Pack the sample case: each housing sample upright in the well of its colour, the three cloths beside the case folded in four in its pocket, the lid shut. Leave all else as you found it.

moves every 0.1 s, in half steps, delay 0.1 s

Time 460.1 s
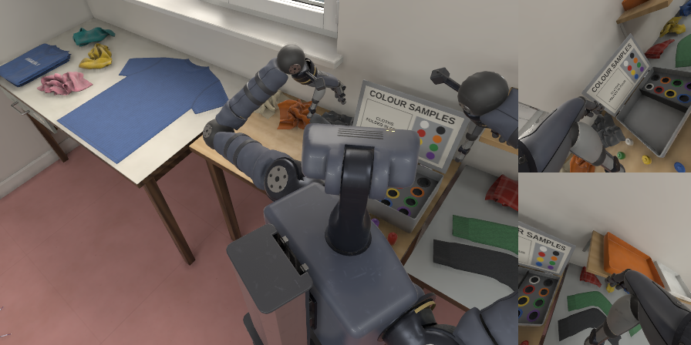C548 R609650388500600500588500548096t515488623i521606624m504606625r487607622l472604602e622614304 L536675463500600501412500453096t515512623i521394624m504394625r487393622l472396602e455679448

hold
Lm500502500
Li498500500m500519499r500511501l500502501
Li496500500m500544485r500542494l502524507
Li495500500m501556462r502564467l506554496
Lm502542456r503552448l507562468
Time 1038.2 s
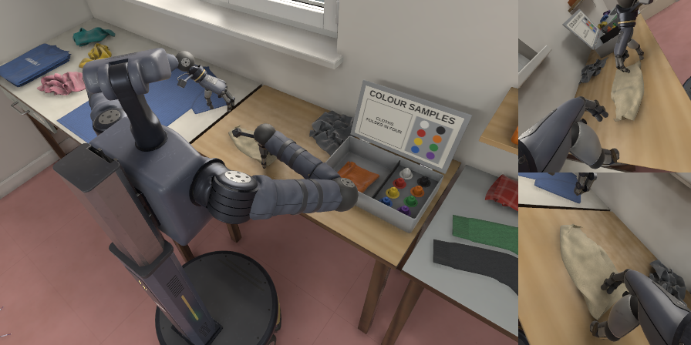C548 R486745482488599493525510596060t515510624i524584625m506584625r490540566l479539560e540704400 L442723537500600500403500523060t515490624i524416625m506416626r490459566l479461560e346665521

R520500477 L520494486
R521500476 L520494486
R521500476 L520496486
R521500476 L518498484500498500500
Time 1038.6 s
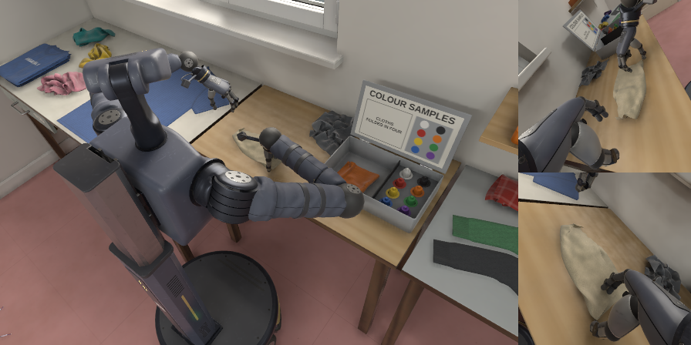C548 R490745478487599493525510596059t515510624i524584625m506584625r490540566l479539560e542703395 L446722535500600500403500522060t515490624i524416625m506416626r490459566l479461560e348665522

R520500477m500501500 L518498484
R521500476 L520498486
R521500476 L520500486500498500500
R522500477 L520500486
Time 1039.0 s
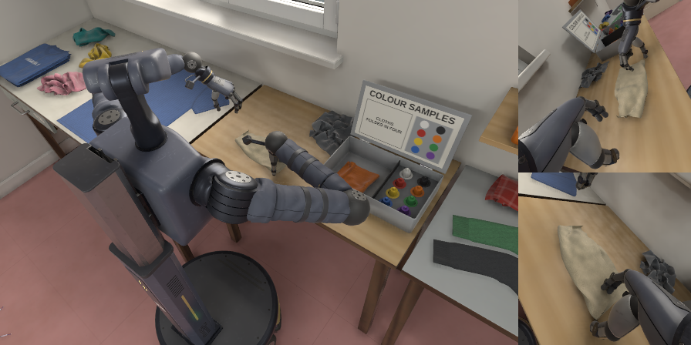C548 R494745473487599493525510596060t515510624i524584625m506584625r490540566l479539560e544701388 L450721532500600500402500522060t515490624i524416625m506416626r490459566l479461560e350664523

R522500477 L520500486e517492506
R522500477 L521500484501498499500
R521500479 L521502484
R521500479 L520502486500498500500
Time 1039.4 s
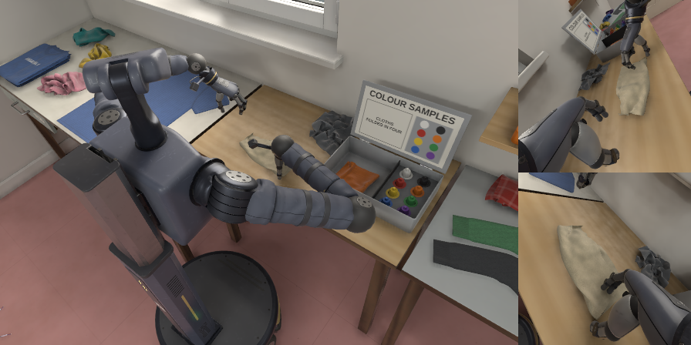C548 R499745468487599493525510596060t515510624i524584625m506585625r490540566l479539560e546699381 L454721529500600500402500520060t515490624i524416625m506416626r490459566l479461560e354663524

R522500477 L520502486
R522500477m500500501 L520504486
R520500480 L517504486500498500500
R518500484 L514504489
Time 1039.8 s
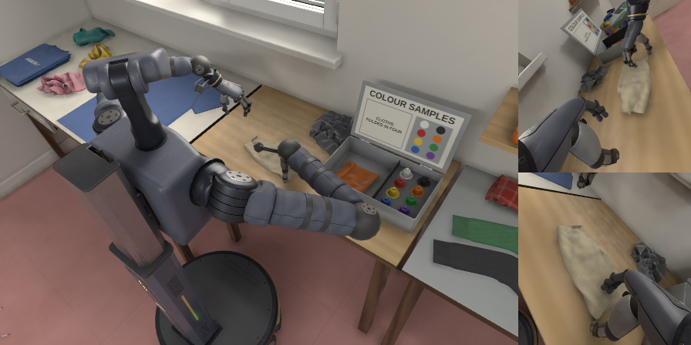C548 R504745463487599493525510596060t515510624i524584625m506585625r490540566l479539560e547696374 L459722526500600500402500519060t515490624i524416625m506416626r490459566l479461560e357663525

R514502489m500499500 L511502494
R508502491 L507502496
hold
L501500499
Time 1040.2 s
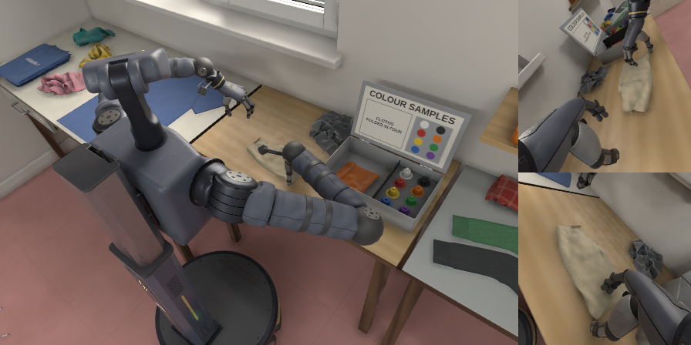C548 R507745460487599493525510596060t515510624i524584625m506584626r490540566l479539560e548694370 L461722524500600500402500518060t515490624i524416625m506416626r490459566l479461560e359663526

hold
hold
R500500500 L503502497500502500500m500501500
R500498500m500500499 L506504494500504500500t500498500
R500496500 L513510490500510500500t500493500i500502500m500503500r500500499l500500499
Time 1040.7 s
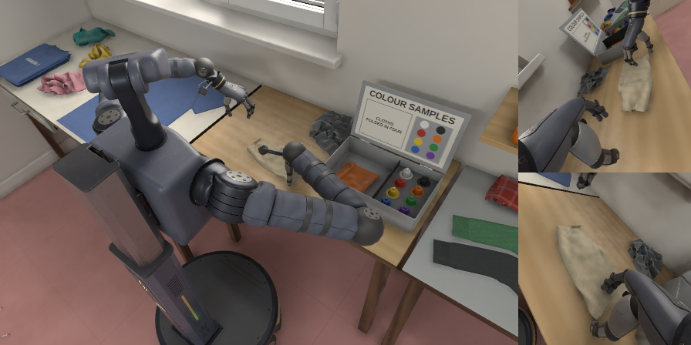C548 R507745460487599493525510596059t515510624i524584625m506584626r490540566l479539560e548694370 L462723523500600500402500519060t515490624i524416625m506416626r490459566l479461560e360664526

R500494500 L518514487500514500500t500496500i500503500m500504500r500501500l501500500
R500490500 L524518484497518500500t500495500m500503499
R500486500m500500501 L524520481497520500500t501488498i499508499m500507498r500500498l500499498e534508508
R500482500e506492503 L524522481500522500500t500499500i500501500m500501500r500499500l500499500e535508507
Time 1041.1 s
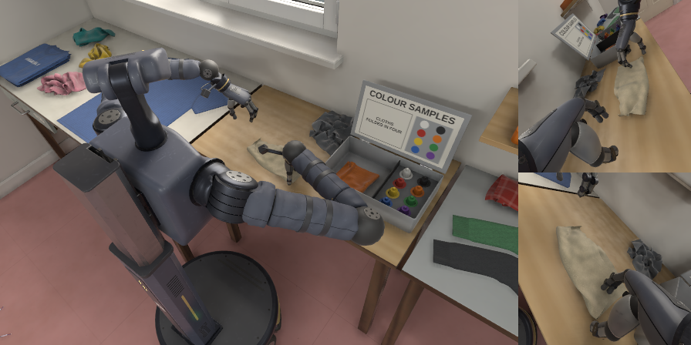C548 R507744460487599492525511596059t515510624i524584625m506584625r490540566l479539560e548694370 L465725521500600500404500528052t515486624i524418625m506419625r490460566l479461560e364665527

R500480500e507486504 L524520481500522500500t500492499i500505500m500505500r500499499l500500499e535512507
R500480500 L522520483499522501500t499503501m500502501r500500501l500501501e537514505
R500480500 L521522484500522500500t500496500m500502500
R500478500501498499500 L520522486499520499500t501487498i500507499m500506499r500500498l500500498
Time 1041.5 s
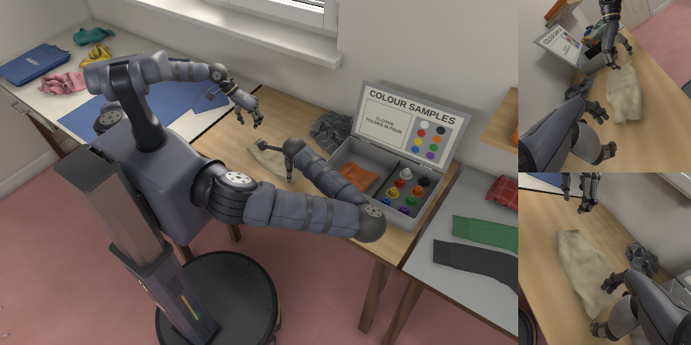C548 R507740460487599493525510596059t515510624i524584625m506584626r490540566l479539560e549692371 L470730517499600499410500543040t515479624i524423625m506424625r490459565l479461559e372668529

R503476500503494494500 L517520486499516499500t500501500i500502500m500502500r500500501l500500501
R504474499504490493500 L515522487500514500500t500495499i500504500m500504500r499500500l500499500
R508470500506488491500 L515522487500514500500t499504501r500500502l500500502
R514466500506488491500 L515522487500512500500t500497500i500501500m500501500
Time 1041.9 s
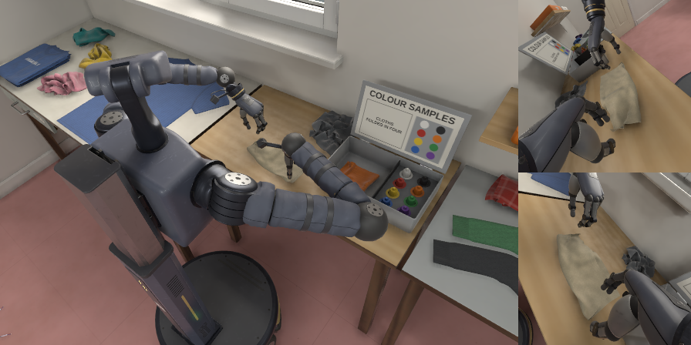C548 R507735460491599494522508597059t515510624i524584625m506584626r490540566l479539560e550690370 L474735514499600498416500555033t515475624i524428625m506428625r490460565l479461559e378671529

R516466501506488491500 L515522487499512499500t501489498i500505499m500505499r500500498l501500498
R516466501506488491500 L511520491499510499500t500499500i500501500m500501500r499500500l501500500
R514470500504490493500 L508518491500510500500t500494498i500504499m500504499r500500498l500500498
R511478500504492496500 L506512494t499506502i500501501m500501501r500500501l500500501
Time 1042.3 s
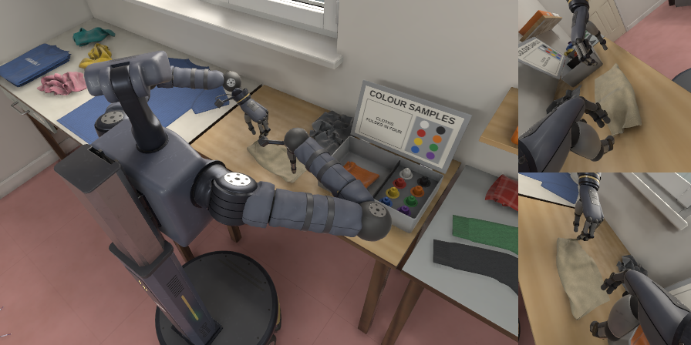C548 R511728460498600498513503599059t515510624i524584625m506584626r490540566l479539560e551686368 L477739512500600498421501562021t516468623i524432625m506432624r490460565l479461558e383675529

R506486500503496497500 L504510496500504500500t500498500i500501500m500501500
R503494500501498499500 L501514499t501491498i499504499m500504499r500500498l500499499
L500522500t500503500i500500501m500500501r500500501l500500501
L499524501i500499501
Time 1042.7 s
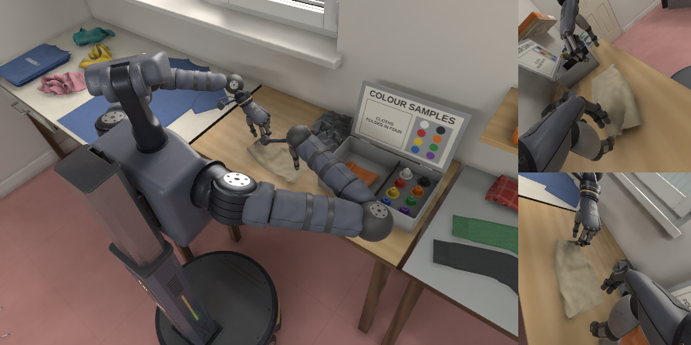C548 R512725461500600500509500600059t515510624i524584625m506584626r490540566l479539560e551685367 L478742511499600498424501565020t516468623i523434625m506433624r490460565l479461559e385677528

L499520501t499509502m500498501
L500512500
L500510500e504500499
Le501498499
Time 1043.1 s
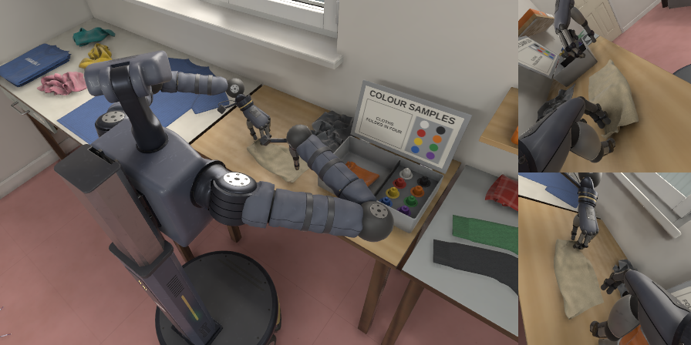C548 R513725461500600500509500600059t515510624i524584625m506584626r490540566l479539560e551684367 L478746511499600498424501565026t515474624i523433625m506433625r490460566l478461560e386679528

hold
L500506500i501499500
hold
Lt500497500i500501500m500501500
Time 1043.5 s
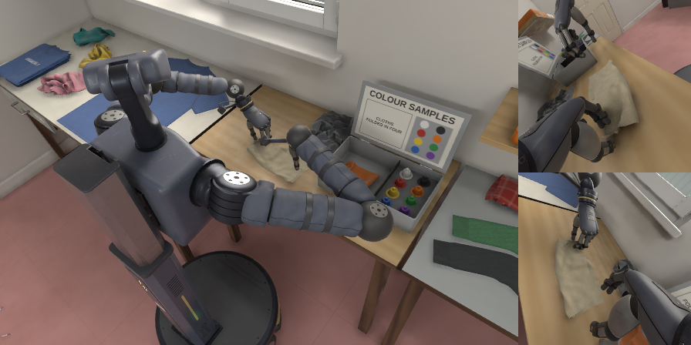C548 R512725461500600500509500600059t515510624i524584625m506584626r490540566l479539560e551684367 L478746511500600498424501564026t515474624i524434625m506433625r490460566l478461560e386679528

Lt501491498i499503499m500504499r500500498l501500498
Lt500496499i500501500m500502499r500500499l501500500
Lt501491497i499504499m500505498r500500498l500500498
Lt500503501i500498501m500499501r500500501l500500501
Lt501493498i500503499m500504499r500500499l500500499
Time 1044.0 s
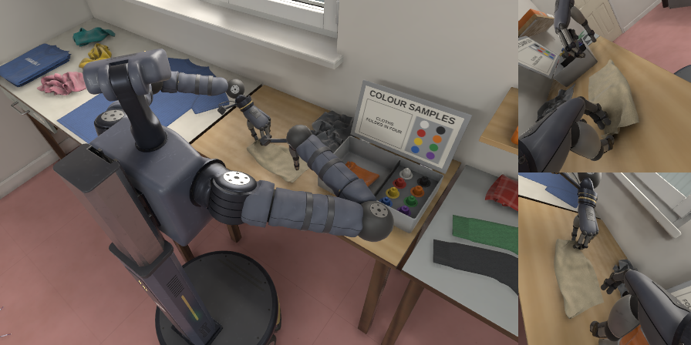C548 R512725461500600500509500600059t515510624i524584625m506584626r490540566l479539560e551684367 L478747511500600497424501564017t515468623i523435625m506436624r490460565l479461559e386679528

Lt501485495i499507498m499507497r500499498l500499498
Lt502477492i499511497m499511496r500500497l501500497
Lt502482493m499509497r500500497l501499497
Li499507498m500506498r500500497
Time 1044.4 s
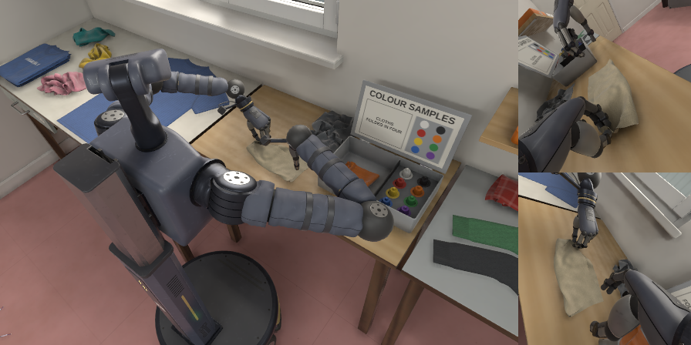C548 R513725461500600500509500600059t515510624i524584625m506584626r490540566l479539560e551684367 L478747511499600498424501564000t516455619i523441623m506443622r490459563l479460557e386679528

Lt501489496i499508498m500506498r500500497l500500498
Lt501489495i499509497m500506498r500500497l500500498
L500498500t501488495i499510497m500507498l500500498
Lt501487494i498511497m500508497r500499497l500499498
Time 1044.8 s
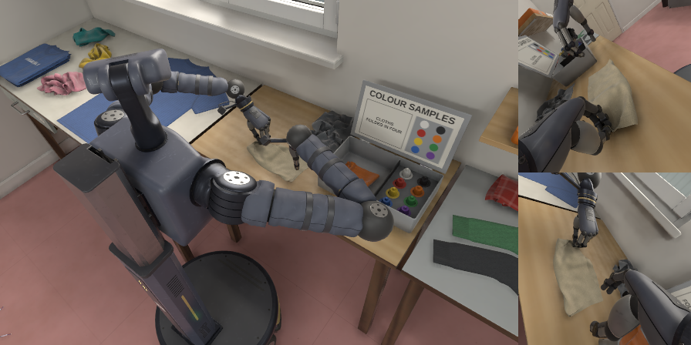C548 R512725461500600500509500600059t515510624i524584625m506584626r490540566l479539560e551684367 L478747511499600498424501564000t517453619i523441624m506445622r490460560l479460554e386679528

L500494500l500499498
L499490501t501486494i498511496
L499486501t502485493i498512496m500508497r499499499l500499499
L500486500l500499499
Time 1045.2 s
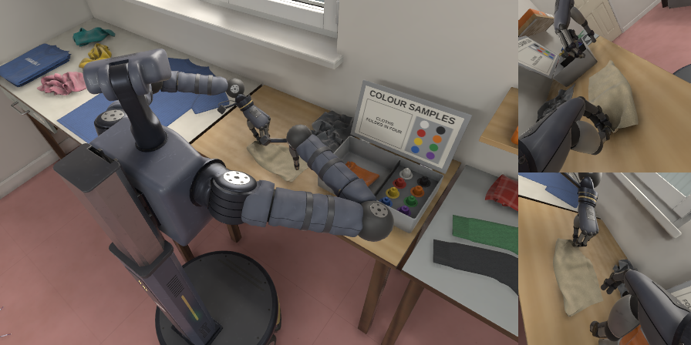C548 R513725461500600500509500600059t515510624i524584625m506584626r490540566l479539560e551684367 L478746511499600498424501565000t516453620i523442624m506447622r490459557l478459552e385678528

L501482499t502484493r500499499
L500480500i498513495m499508496r500498499
L500478500t502483492
L500478500i498514495m499509496
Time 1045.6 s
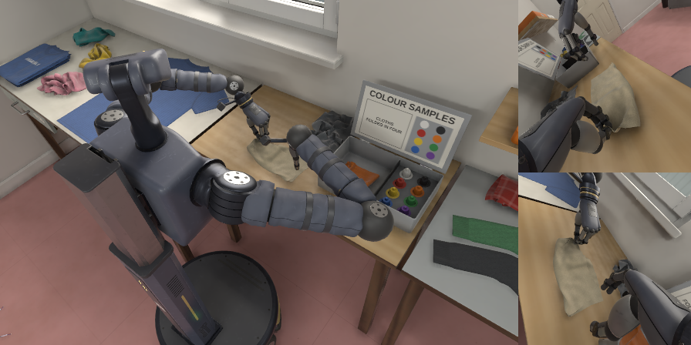C548 R513725461500600500509500600059t515510624i524584625m506584626r490540566l479539560e551684367 L478742511499600498424501564000t516453621i523442625m507448623r490458556l478458551e385677528

L500482500
L500490500t502483492
Lt502482491
Li498514494
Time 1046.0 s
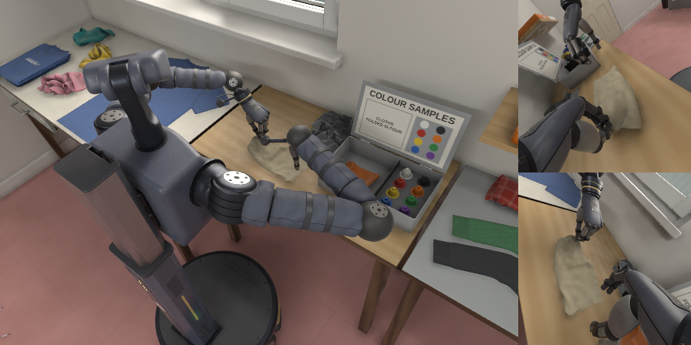C548 R513725461500600500509500600059t515510624i524584625m506584626r490540566l479539560e551684367 L478739511499600498424501564000t517453621i523442625m507448623r490457556l478458551e384675528

Lm498509495
L500498500
L500494500
L501486499501496499500e496488501
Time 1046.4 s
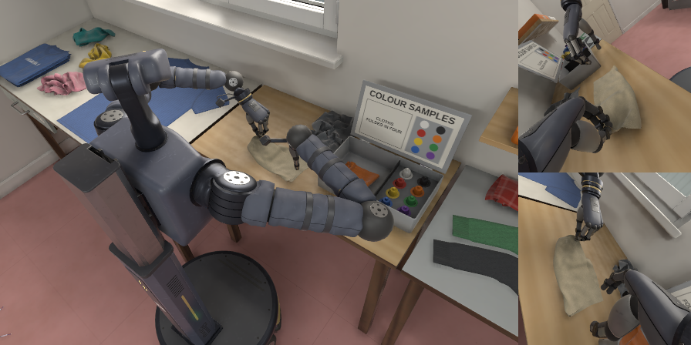C548 R513725461500600500509500600059t515510624i524584625m506584626r490540566l479539560e551684367 L478738511499600498424501564000t517453621i524442625m505450623r490457556l478458551e384675528

R500498500 L501478499500492497500i497513495e492478503
R500498500503500500500 L503468497500490497500e492476503
R500496500 L503462497499490499500
R500496500503500500500 L503458497500488497500
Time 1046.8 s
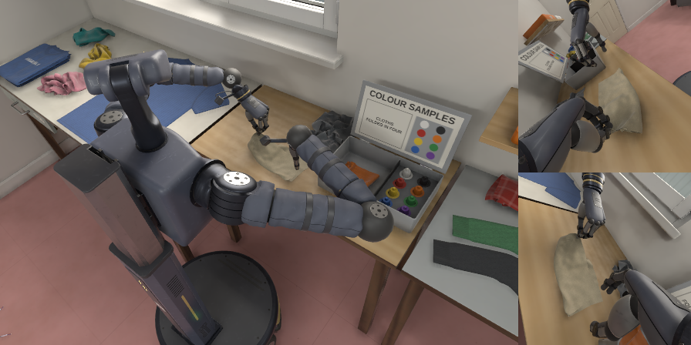C548 R513724461500600501509499600059t515510624i524584625m506584626r490540566l479539560e551684366 L479733511501600498420502560000t516452621i524444625m505450623r490457556l478458551e383672529

R499496501503500500500 L501458499500486497500
R497496500503500500500 L501460499500486497500
R499496501504500499500 L501460499499486499500
R499496501504500499500 L503460500500484497500
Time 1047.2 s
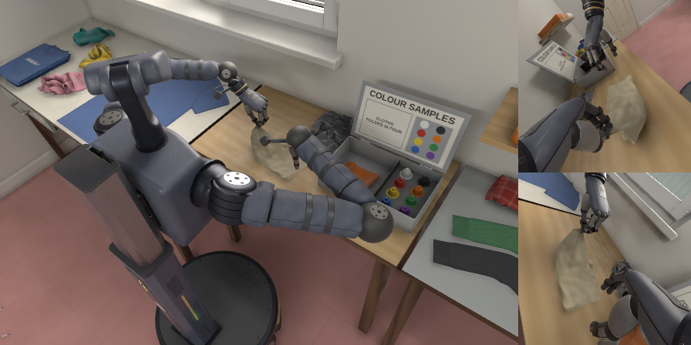C548 R512724461500600503509497600059t515510624i524584625m506584626r490540566l479539560e551684366 L479724510503600498415504552000t516452621i524444625m505450623r490457556l478458551e380667529

R497496503506498500500 L503458500499482496500
R494494503508498500500t500501500m500499500 L500458500499480496500
R494492503508498500500 L499458501499478496500
R494490506507498499500i500499500 L500460503499476496500e483468497
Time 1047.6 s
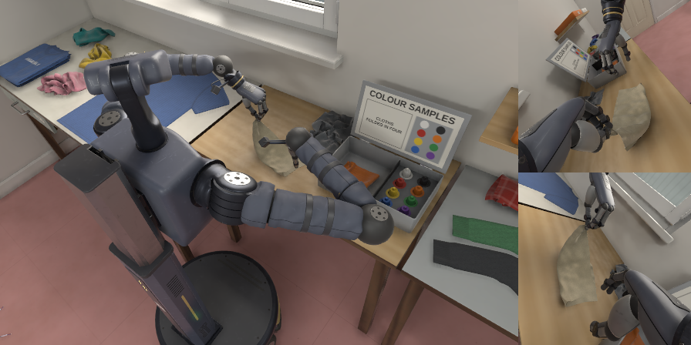C548 R512723462501600508508492599059t515510624i524584625m506584626r490540566l479539560e550684364 L479716510506600498408506540000t516452621i524444625m505450623r490457556l478458551e377663529

R496492507507498499500 L501460501499478496500
R493492507508498500500 L501460501499478496500
R493492507507498501500 L500460500499478496500
R492492509506498500500t500501500i500499500m500499500 L500458500499478496500
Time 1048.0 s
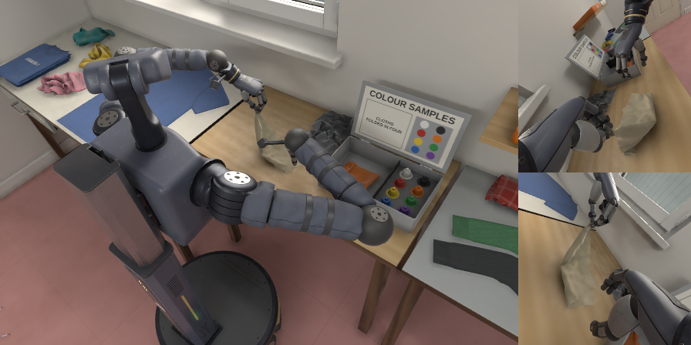C548 R510720464501599514507486599058t515510624i524583625m506583626r490540566l479539560e550684364 L480706511510599498403510521000t516452621i524444625m505451622r490457556l478458551e373656528

R490492510507496499500 L500458500499478496500
R490492510508496500500t500503500i500499500m500498499l500500499 L500460503499478496500
R493492510508498500500t500501500m500499500 L499460501499478496500
R493494510508498500500t500503500i500498500m500498500 L499460501500478497500e493470493
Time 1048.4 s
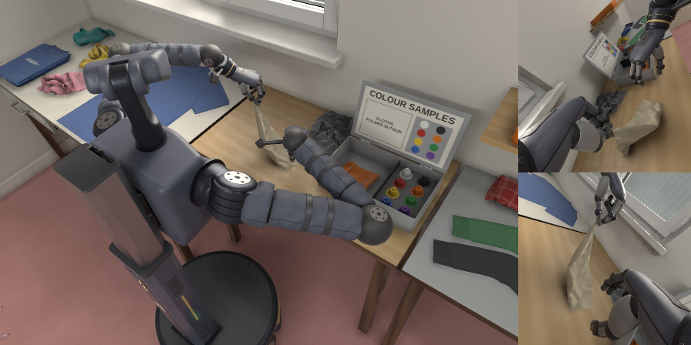C548 R509719466501598518505482598055t515512624i524582625m506582625r490540566l478539560e550685365 L480698511513599499401513507000t516452621i524444625m505451622r490457556l478458551e371652527

R490494510510498499500t500501500i500499500m500499500l501500500 L499458501501478496500
R490496510511496500500t500503500i500499500m500498500 L500460503501478496500
R490496510511496500500t499500500m500499500 L499460504500478497500
R490496513511496500500t500501500i500499500 L497460506500478497500
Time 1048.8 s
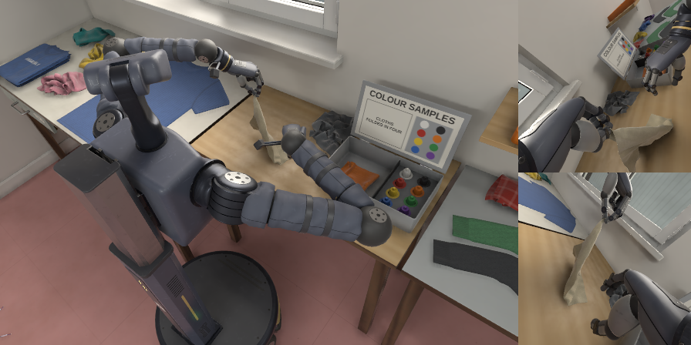C548 R507718468501597526502474597052t515514624i524581625m506580625r490540566l479539559e550686365 L480690512516599502402516491000t516452621i524444625m505451622r490457556l478458551e370647526

R489496514514496500500 L496460507500478497500
R489498514514498500500t500503500i500499500m500498500 L496460510501478496500
R490496513513498501500t500501500i500499500m500499500 L494460511503478497500
R490496516511496500500t500502500i500498500m500499500 L493460510501478499500e497472492
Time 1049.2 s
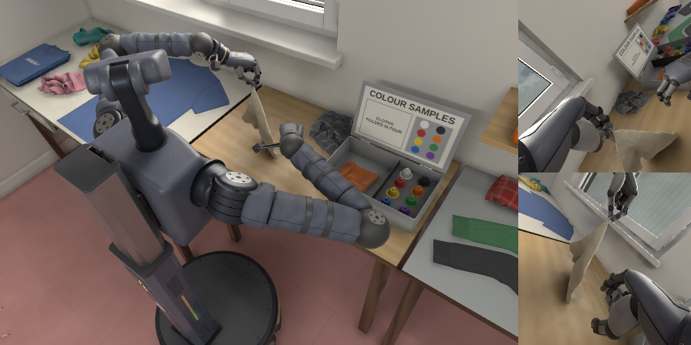C548 R504717472500593536500464593049t515515624i524580625m506579625r490540566l479539559e549690365 L479680514518598505405519473000t516452621i524444625m505451622r490457556l478458551e369642524

R490496516513496498500t500499500 L494460509500478497500
R489498514514496500500t500502500m500498500 L494462509501478496500
R490496513514496500500t500501500i500499500m500499500 L493462510501476496500
R492496514516496501500t500503500i500498500m500499500 L493460510503476497500
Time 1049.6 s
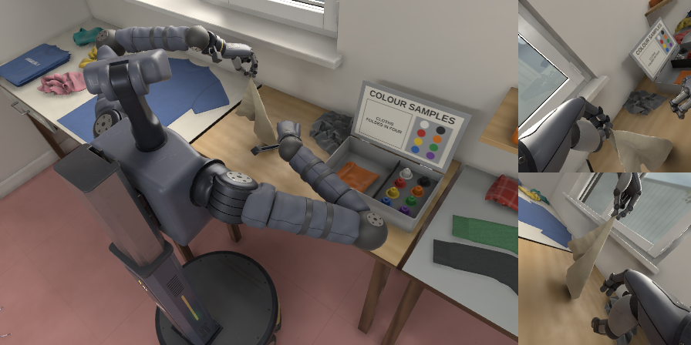C548 R502716475499590544497456590047t515516624i524578625m506578625r490540566l479539559e548692365 L478672516519598509412521458000t516452621i524444625m505451622r490457556l478458551e368637523

R492496514516496501500t500501500 L493462510503476497500
R490498513516494501500t500503500m500498500 L493464510504478496500
R492498511514494500500t500499500m500499500 L493468510501480496500
R493498507511496500500t500499500 L494474509503484497500
